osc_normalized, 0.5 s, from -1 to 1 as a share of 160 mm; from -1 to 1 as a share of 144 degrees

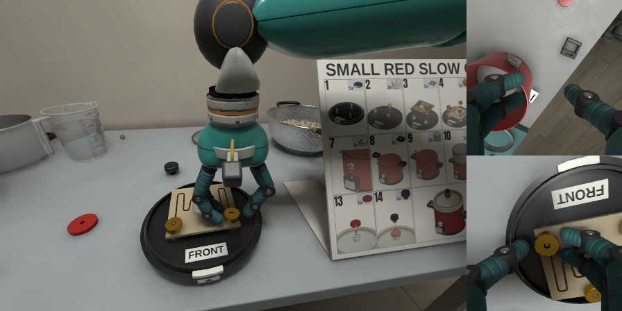R 405 -42 57, 0 0 -100, 10 100 -1, 30, tips 0 -24 145, 12 24 146, -12 23 146. L 440 369 303, 0 0 -100, -87 -49 1, 40, tips 0 29 146, 12 -28 147, -12 -28 146. Base. Head -8 29. Camera 198 -12 270, 87 -12 -48, -14 -99 0

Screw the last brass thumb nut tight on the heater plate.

[0.015, 0.011, -0.002, 0.002, 0.001, 0.438, 0.51, 0.000, 0.000, 0.000, 0.000, 0.000, 0.000, 0.000, 0.000, 0.000, 0.000, 0.000, 0.000, 0.000, 0.000, 0.000, 0.37, 0.000, 0.000, 0.000, 0.000, 0.000, 0.000, 0.000, 0.000, 0.000, 0.000, 0.000, 0.000, 0.000, 0.000]
